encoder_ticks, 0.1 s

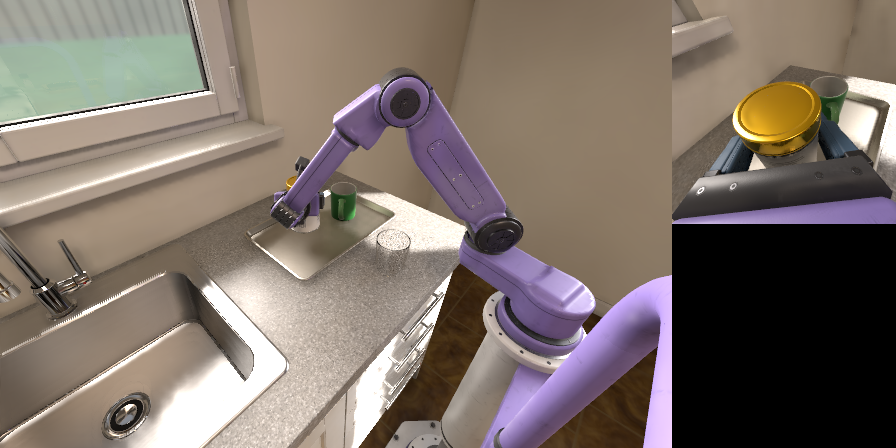R joints 13 -54 36 107 -75 70 -39, 543 72 1050, 61 -68 -41, -75 -67 0, 79. Camera 40 477 1441, 56 -58 -60, -72 -69 0
2195,1429,2460,3267,1193,2849,1604,79

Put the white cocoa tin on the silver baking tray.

2205,1472,2509,3206,1155,2819,1584,70
